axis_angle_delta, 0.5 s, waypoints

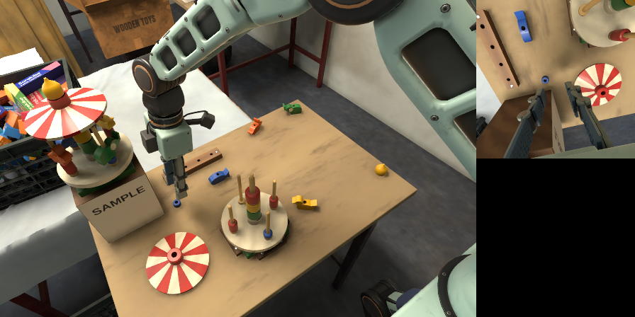R 551 268 115, -2 15 -99, -100 -3 1, 41. Base. Camera 105 330 656, 59 -31 -75, -53 -85 -7

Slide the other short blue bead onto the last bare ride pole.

position: 2.7 1.3 -4.1; rotation: 0.68 -0.35 -0.64 2.3
